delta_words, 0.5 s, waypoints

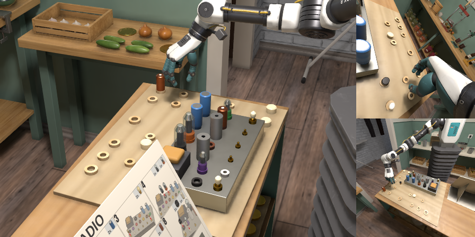R 9 777 1451, 0 100 0, -93 0 -36, 34, tips 15 22 124, 24 71 126, 6 71 125, -10 40 66, -21 40 59. Base. Camera 882, 0 53 85, 100 0 0

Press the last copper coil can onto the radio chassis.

R right 1 down 1 away 1 tipaway 0 open 1t500499500i500500500m500501500r500500500l500500500 B473467530
